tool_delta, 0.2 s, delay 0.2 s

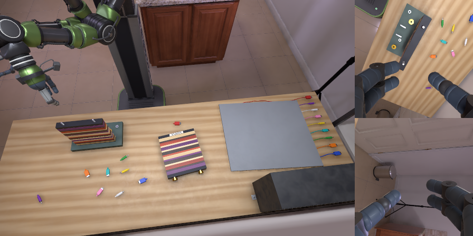R -893 739 657, -70 26 -67, -18 -97 -18, 34, tips 0 -26 146, 12 25 146, -12 25 146. L -453 595 409, 0 100 -1, 49 0 -87, 38, tips 0 28 145, 12 -27 147, -12 -27 147. Base. Camera 1923, 0 88 47, 100 0 0

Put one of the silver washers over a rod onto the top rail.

R499500501500500500524t500483504i500518504m500518504 L499499500500500500499t500500500i500500500m500500500 B500500500
